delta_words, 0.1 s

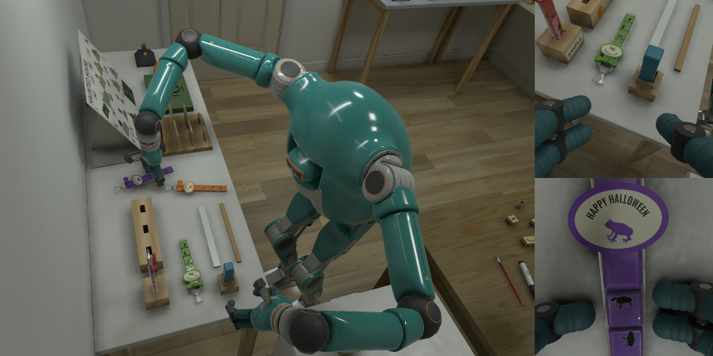R -259 1041 916, 1 100 1, -56 0 83, 36, tips 0 -27 129, 12 26 130, -12 26 130. L 52 868 413, -43 71 55, 79 0 62, 47, tips 0 33 145, 12 -32 147, -12 -32 146. Base. Camera 1040, 8 74 67, 99 -11 0

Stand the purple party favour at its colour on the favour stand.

R down 2 tipaway 0 close 8t500505501i500496501m500496501 L right 0 open 1t500501500i500500500m500500500 B500500500
